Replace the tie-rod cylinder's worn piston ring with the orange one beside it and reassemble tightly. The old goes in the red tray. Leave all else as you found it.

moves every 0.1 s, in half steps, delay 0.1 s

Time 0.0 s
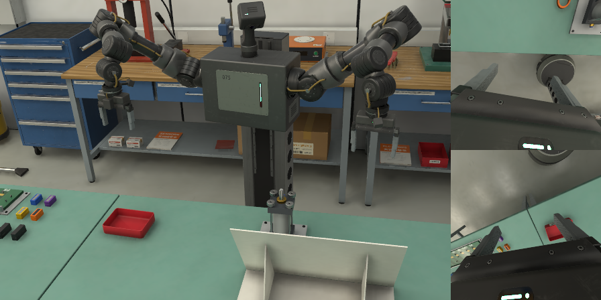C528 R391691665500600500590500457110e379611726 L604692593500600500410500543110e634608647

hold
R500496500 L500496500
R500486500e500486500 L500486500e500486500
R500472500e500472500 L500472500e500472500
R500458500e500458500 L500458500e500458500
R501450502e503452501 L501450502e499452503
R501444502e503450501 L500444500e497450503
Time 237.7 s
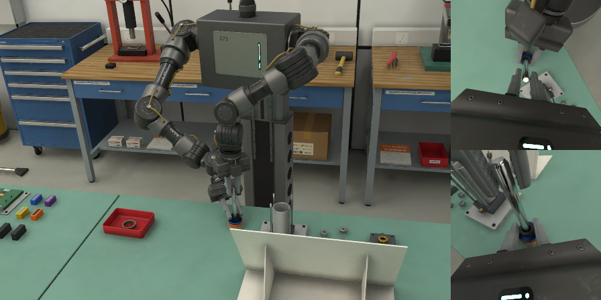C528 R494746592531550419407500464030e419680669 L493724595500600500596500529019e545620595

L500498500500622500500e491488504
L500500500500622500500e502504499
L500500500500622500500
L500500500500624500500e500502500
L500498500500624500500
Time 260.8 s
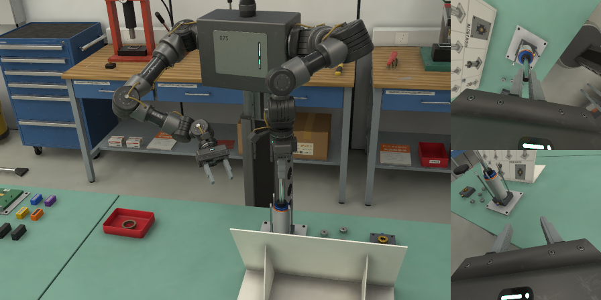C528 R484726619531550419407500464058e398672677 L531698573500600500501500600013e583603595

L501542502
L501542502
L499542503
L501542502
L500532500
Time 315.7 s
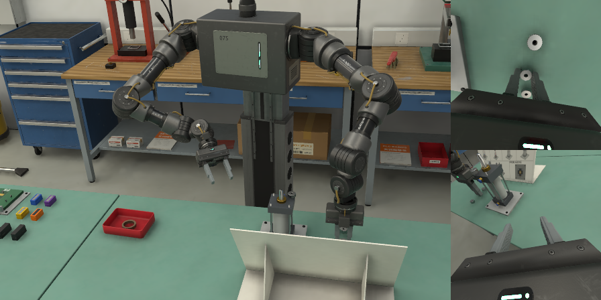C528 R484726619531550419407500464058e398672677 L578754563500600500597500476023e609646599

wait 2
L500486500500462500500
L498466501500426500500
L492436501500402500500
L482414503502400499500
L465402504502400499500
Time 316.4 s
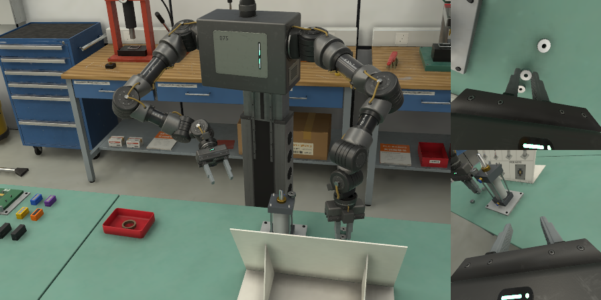C528 R484726619531550419407500464058e398672677 L577749563500600499599500515023e612644600

L450402506502400499500e492460491
L433406507502400499500e477458486
L423414507502400499500e458446479
L413422509502400499500e441432473
Re502500499 L408426509500400500500e430424473
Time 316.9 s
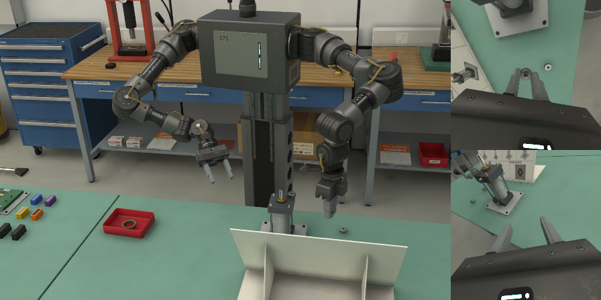C528 R484726619531550419407500464058e398672677 L565726564500600500555500584023e609635598

L404430510500400500500e425428477
L403436511500398500500e420436482
L400442510502398499500e418446485
L400448510503398501500e417452490
L404460510500400500500e418468491
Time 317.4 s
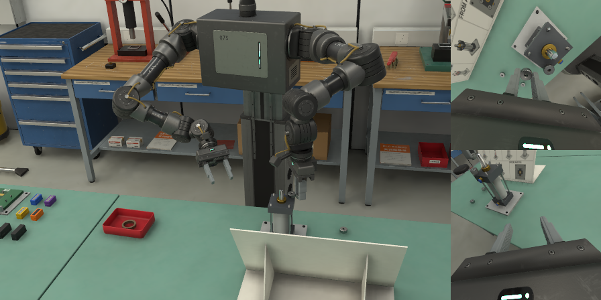C528 R484726619531550419407500464058e398672677 L542710566500600500474500597023e591619593

L414480508500400500500e426480495
L434514508500400500500e437506494
L454538504501402502500e458528494
L477550503500424500500
L493548499498446501500
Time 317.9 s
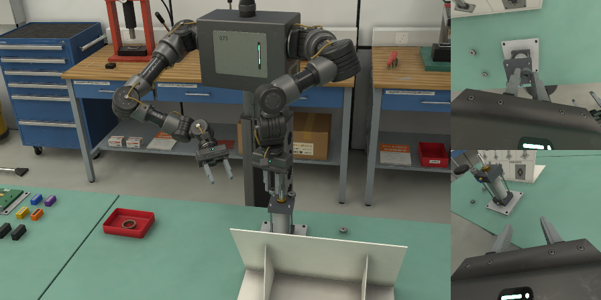C528 R484726619531549419407500464058e398672677 L523708568500600501411500546023e574616591

L500538500498472501500
L501526502
L498512501
L500506500
L500504500
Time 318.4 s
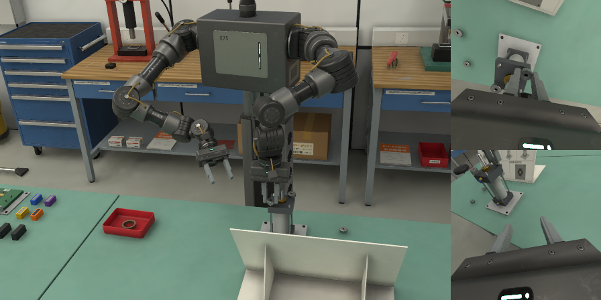C528 R484726619531550419407500464058e398672677 L522716568500600500403500522023e573623590

hold
hold
L500502500500546500500
L500502500500592500500e492482501
L500502500500622500500
L500502500500624500500
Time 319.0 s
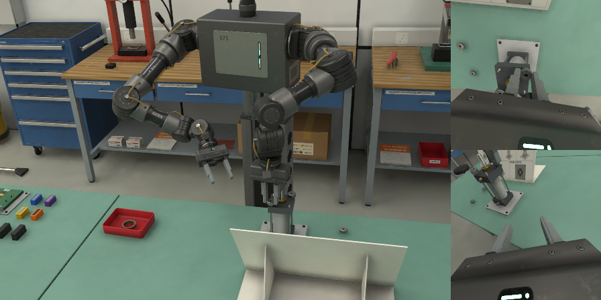C528 R484726619531550419407500464058e398672677 L522717568500600500413500548023e573622591

L500502500500624500500e488476503
L500502500500624500500e490484502
L498502501500626500500
L498502501500624500500e500500500
L498502501500626500500
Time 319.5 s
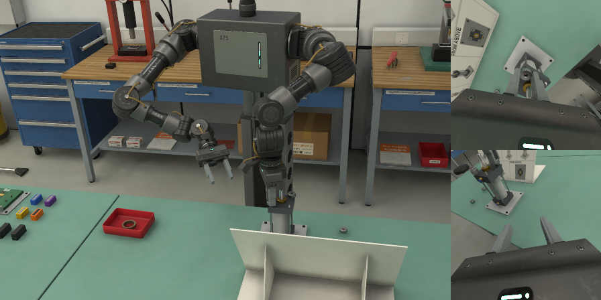C528 R484726619531550419407500464058e398672677 L522717568500600500498500600023e571617591

L498502501500624500500e500502500
L499502503500624500500e496504500
L499502503500624500500e502506499
L499502503500624500500e496502500
L499502503500626500500e502506499
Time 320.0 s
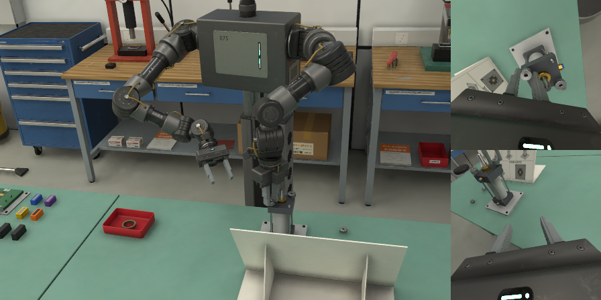C528 R484726619531550419407500464058e398672677 L522717568500600500585500553023e570617591

L501502502500624500500
L501502502500624500500e502506499
L501502502500626500500
L501502502500626500500e502504499
L501502502499626498500
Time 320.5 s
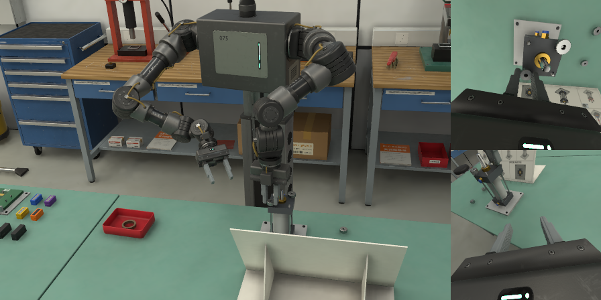C528 R484726619531550419407500464058e398672677 L522717568500600500588500453023e571617591

L501502502499624498500e502506499
L501502502500624500500
L501502502500624500500e502506499
L502502499500624500500e500500500
L502502499500624500500e504510498
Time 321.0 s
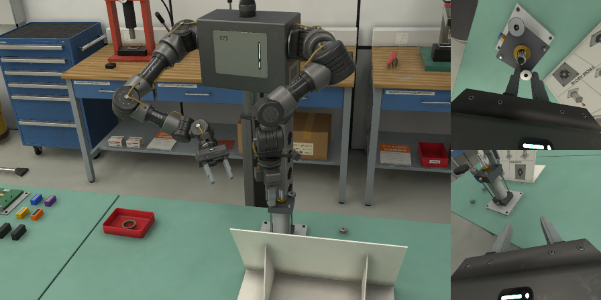C528 R484726619531550419407500464058e398672677 L522717568500600500503500400023e570616591

L502502499500624500500
L502502499500616500500
L502502499500578500500
hold
hold
